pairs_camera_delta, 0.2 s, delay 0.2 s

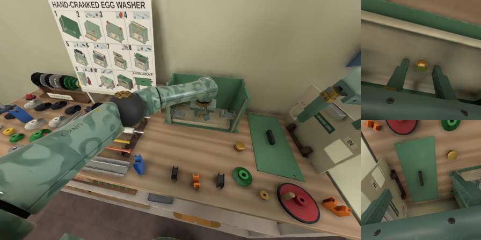R 363 1 289, 3 58 82, -98 -14 14, 110. L 110 -30 643, 7 43 90, -98 -14 14, 43. Base. Head 11 45. Camera 455, 0 -71 -71

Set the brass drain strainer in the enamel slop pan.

R: position x=-8 y=+4 z=+13 rotation rx=+0.9 ry=+0.3 rz=-0.3 grip=-46 | L: position x=-1 y=-9 z=-12 rotation rx=+0.1 ry=+0.0 rz=+0.0 | base forward=+0 left=+0 turn_left=+0.0
